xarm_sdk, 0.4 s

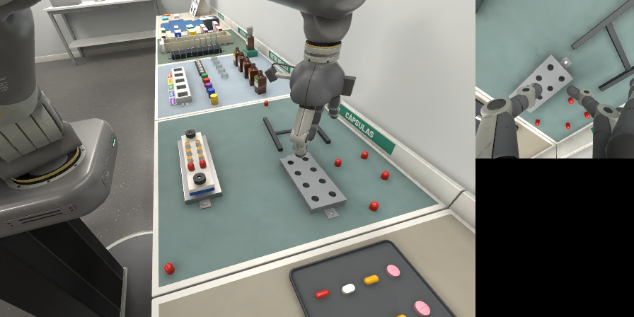R 612 -103 89, -1 1 -100, 74 67 -1, 44, tips 0 -35 176, 30 124 157, 0 32 178, -30 122 160. Base. Camera 361 -472 407, 18 74 -65, 96 -28 -6
arm.set_servo_cartesian([611.6, -102.6, 89.4, -179.7, -0.7, 132.4])
arm.set_gripper_position(245)
arm.move_thumb(0.0, -34.9, 176.0)
arm.move_index(30.3, 124.2, 157.1)
arm.move_middle(0.0, 32.4, 178.4)
arm.move_ring(-30.3, 121.7, 159.6)
base.move(0.0, 0.0, 0.0)

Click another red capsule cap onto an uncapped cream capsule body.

arm.set_servo_cartesian([695.8, -120.7, 73.5, -180.0, -0.1, 132.4])
arm.set_gripper_position(244)
arm.move_thumb(0.0, -34.3, 175.7)
arm.move_index(30.3, 124.3, 157.0)
arm.move_middle(0.0, 32.5, 178.3)
arm.move_ring(-30.3, 125.3, 156.2)
